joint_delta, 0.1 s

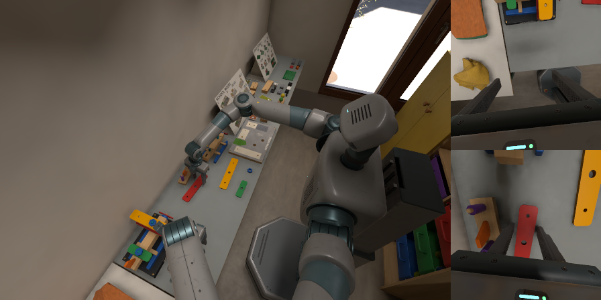R joints 87 15 -110 80 -90 69 -15, 654 -45 25, 0 0 -100, -99 17 0, 57. L joints -20 121 22 128 113 -73 45, 430 394 298, 0 0 -100, 0 -100 0, 128. Torso joints 686. Base. Camera 273 511 1052, 24 -60 -76, -93 -36 0

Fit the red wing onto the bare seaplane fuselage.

R492498497496495494500500 B500500500
